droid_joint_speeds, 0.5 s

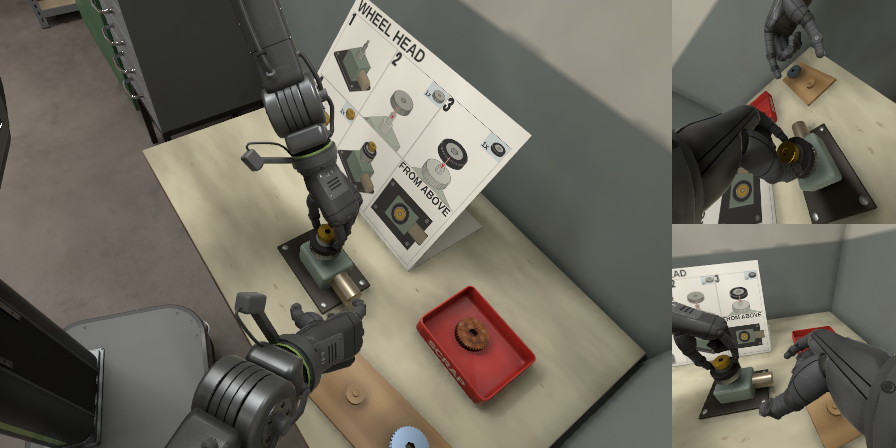R joints 18 67 -38 127 45 -35 80, 464 -170 944, 9 70 -71, 99 -13 0, 45, tips 12 -1 105, 13 79 105, 5 36 62, -9 34 55, -18 33 50. L joints 111 10 -138 98 82 -11 35, 497 -40 914, 0 1 -100, -47 88 1, 21, tips 13 -16 105, 13 -63 106, 5 -37 62, -8 -34 53, -18 -32 49. Torso joints 740. Base. Camera 374 -377 1458, 21 53 -82, 96 -25 9

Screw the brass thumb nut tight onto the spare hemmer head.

[0.00, 0.01, 0.00, 0.00, 0.00, 0.01, 0.00, 0.44, 0.000, 0.000, 0.000, 0.000, 0.000, 0.000, 0.000, 0.000, 0.000, 0.000, 0.000, 0.000, 0.000, 0.000, 0.000, -0.33, -0.15, 0.49, 0.09, -0.53, -1.69, 1.97, 0.73, 0.000, 0.000, 0.000, 0.000, 0.000, 0.000, 0.000, 0.000, 0.000, 0.000, 0.000, 0.003, 0.000, 0.000, 0.000, -0.001, 0.000, 0.000, 0.000]
